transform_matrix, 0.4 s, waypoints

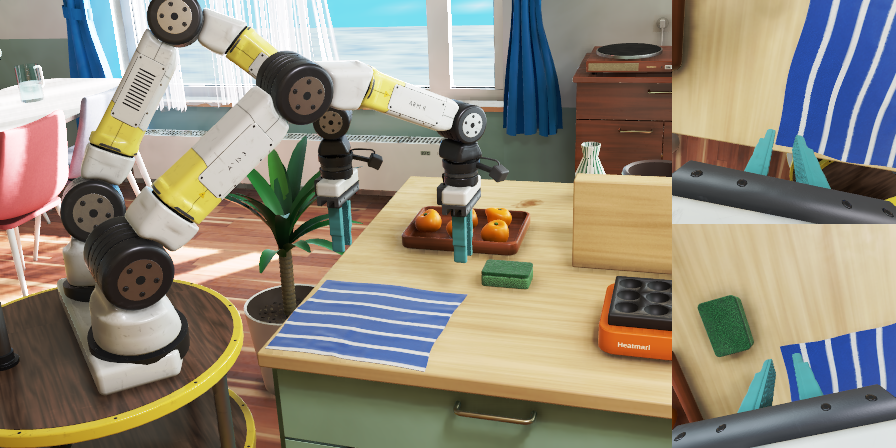R 718 -152 94, -1 -1 -100, -73 -68 1, 27. L 545 34 93, -1 -1 -100, -73 -68 2, 27. Camera -136 -1561 812, 36 86 -36, 91 -41 -8
right matrix: 0.682 -0.731 -0.010 0.718 -0.731 -0.682 -0.011 -0.152 0.001 0.015 -1.000 0.094; gripper: 0.027
left matrix: 0.682 -0.731 -0.011 0.545 -0.731 -0.682 -0.014 0.034 0.002 0.018 -1.000 0.093; gripper: 0.027

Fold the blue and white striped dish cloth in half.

right matrix: 0.682 -0.731 -0.018 0.706 -0.731 -0.682 -0.016 -0.138 -0.001 0.024 -1.000 0.013
left matrix: 0.682 -0.731 -0.012 0.532 -0.731 -0.682 -0.013 0.051 0.002 0.018 -1.000 0.013
